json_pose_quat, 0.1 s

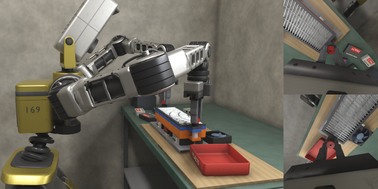R 438 -227 986, 0 0 -100, 67 74 0, 25. L 432 90 985, 0 0 -100, -47 88 0, 24. Base. Camera 89 -1013 1195, 21 96 -16, 98 -21 1
{"right": {"position": [0.438, -0.227, 0.986], "rotation": [0.000, 0.360, 0.933, 0.000], "gripper": 0.025}, "left": {"position": [0.432, 0.090, 0.985], "rotation": [0.002, -0.243, 0.970, 0.000], "gripper": 0.024}, "base": [0.000, 0.000, 0.000]}

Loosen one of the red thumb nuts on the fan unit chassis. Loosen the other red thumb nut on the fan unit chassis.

{"right": {"position": [0.438, -0.225, 0.986], "rotation": [0.000, 0.106, 0.994, 0.000], "gripper": 0.000}, "left": {"position": [0.431, 0.090, 0.985], "rotation": [0.001, -0.485, 0.874, 0.001], "gripper": 0.000}}
